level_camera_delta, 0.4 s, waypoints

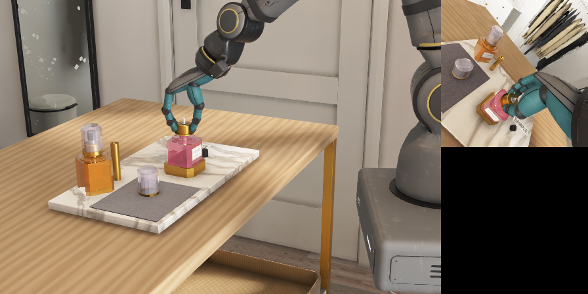R -71 373 1174, 0 100 -1, -93 1 37, 20, tips 13 24 104, 20 56 105, 6 57 105. Camera 1298, -1 33 94, 100 2 0

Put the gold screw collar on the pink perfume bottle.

R499501501501580500485t502511497i499495499m500493498
